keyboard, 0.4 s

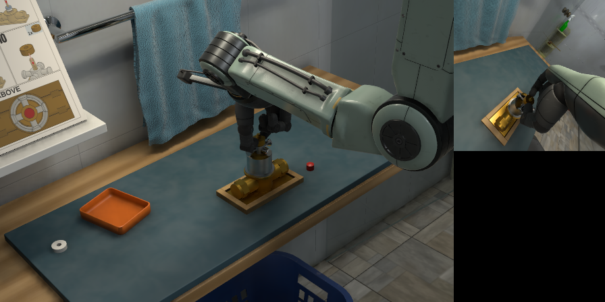R 27 693 1129, 0 100 -1, 56 1 83, 9, tips 23 35 128, 24 75 130, 8 52 81, -13 49 72. Camera 814, -3 53 85, 100 6 0

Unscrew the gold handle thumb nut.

> w2 q30 x9 thumb 1 5 -1 index 1 -4 -1 middle 0 1 -3 ring 0 1 -3
